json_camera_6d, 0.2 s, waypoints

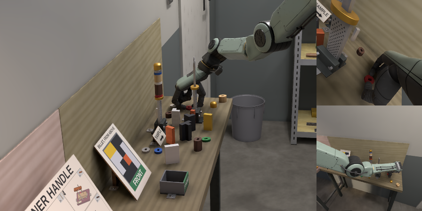R 118 14 2055, 5 93 35, -100 4 3, 9, tips 23 35 129, 24 75 131, 8 53 78, -14 49 70. Camera 748, -5 -93 -36
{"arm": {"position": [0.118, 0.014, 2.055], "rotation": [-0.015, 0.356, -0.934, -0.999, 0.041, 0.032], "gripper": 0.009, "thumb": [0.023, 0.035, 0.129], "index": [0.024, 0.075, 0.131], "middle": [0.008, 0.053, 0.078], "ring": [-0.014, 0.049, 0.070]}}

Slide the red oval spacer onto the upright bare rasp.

{"arm": {"position": [0.118, -0.026, 2.033], "rotation": [-0.022, 0.347, -0.938, -0.998, 0.043, 0.040], "gripper": 0.000, "thumb": [0.023, 0.044, 0.125], "index": [0.026, 0.065, 0.126], "middle": [0.008, 0.053, 0.077], "ring": [-0.014, 0.052, 0.068]}}
